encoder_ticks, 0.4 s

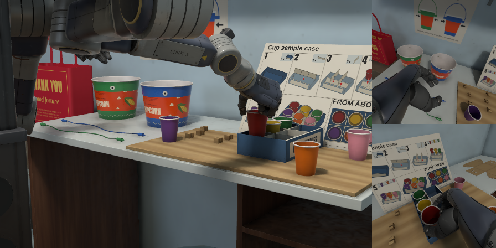R joints -79 83 102 91 -52 -30 19, 581 58 118, 40 54 -74, 80 -60 0, 35, tips 15 12 125, 15 81 126, 6 44 71, -10 41 64, -21 39 57. L joints 76 44 -16 100 57 -96 30, 427 497 231, 49 -51 -71, -72 -69 0, 28, tips 15 -25 124, 23 -68 126, 7 -69 125, -10 -40 66, -21 -39 59. Torso joints 593. Base. Camera -352 -739 319, 65 74 -19, 75 -66 -1
1144,2987,3205,3079,1459,1712,2261,35,15,12,125,15,81,126,6,44,71,-10,41,64,-21,39,57,2915,2543,1868,3187,2696,954,2387,28,15,-25,124,23,-68,126,7,-69,125,-10,-40,66,-21,-39,59,593,0,0,2048

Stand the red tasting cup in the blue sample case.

1145,2924,3221,3051,1523,1734,2259,33,15,13,125,15,80,126,6,44,71,-10,41,64,-21,39,58,2915,2543,1868,3188,2697,954,2387,28,15,-25,124,23,-68,126,7,-69,125,-10,-40,66,-22,-39,59,593,0,0,2048
